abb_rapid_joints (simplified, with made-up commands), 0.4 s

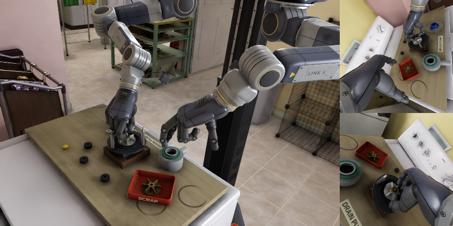R joints 26 74 -102 94 43 -55 55, 505 -2 94, 0 0 -100, 88 48 0, 16, tips 17 25 107, 17 68 108, 6 44 73, -10 40 65, -22 39 59. L joints 68 86 -93 97 102 -53 -26, 493 235 193, 0 -1 -100, -64 77 -1, 96, tips 15 12 123, 24 -105 125, 6 -107 126, -10 -41 66, -21 -40 59. Torso joints 723. Base. Camera 913 550 567, -64 -59 -49, -71 70 7
T_ROB_R: MoveAbsJ [26.4,73.9,-101.9,94.1,42.7,-54.7,54.6], v10, fine, tool0;
T_ROB_R: g_MoveTo 16.1;
T_ROB_R: Set_thumb [17.4,25.0,106.5];
T_ROB_R: Set_index [17.0,68.5,108.1];
T_ROB_R: Set_middle [6.4,43.6,73.5];
T_ROB_R: Set_ring [-9.9,40.1,65.1];
T_ROB_R: Set_little [-21.6,39.3,58.7];
T_ROB_L: MoveAbsJ [67.8,86.4,-92.6,96.7,101.7,-53.4,-26.3], v10, fine, tool0;
T_ROB_L: g_MoveTo 96.0;
T_ROB_L: Set_thumb [15.2,12.3,123.0];
T_ROB_L: Set_index [23.6,-104.6,124.7];
T_ROB_L: Set_middle [6.1,-106.6,125.7];
T_ROB_L: Set_ring [-9.9,-40.7,65.6];
T_ROB_L: Set_little [-21.1,-39.6,59.1];
Set_torso [723.0];
Set_base [0.0,0.0,0.0];

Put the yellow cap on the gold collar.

T_ROB_R: MoveAbsJ [30.0,80.2,-98.4,93.8,54.0,-53.4,44.8], v150, fine, tool0;
T_ROB_R: g_MoveTo 15.9;
T_ROB_R: Set_thumb [17.3,25.8,106.4];
T_ROB_R: Set_index [16.9,68.8,108.1];
T_ROB_R: Set_middle [6.4,43.5,74.4];
T_ROB_R: Set_ring [-9.9,40.4,65.7];
T_ROB_R: Set_little [-21.4,39.4,59.2];
T_ROB_L: MoveAbsJ [67.7,86.4,-92.6,96.7,101.7,-53.4,-26.2], v10, fine, tool0;
T_ROB_L: Set_thumb [15.2,11.8,123.7];
T_ROB_L: Set_index [23.6,-105.3,124.3];
T_ROB_L: Set_middle [6.0,-106.8,125.7];
T_ROB_L: Set_ring [-9.9,-40.8,65.8];
T_ROB_L: Set_little [-20.8,-39.6,59.1];
Set_base [0.1,-0.1,0.0];
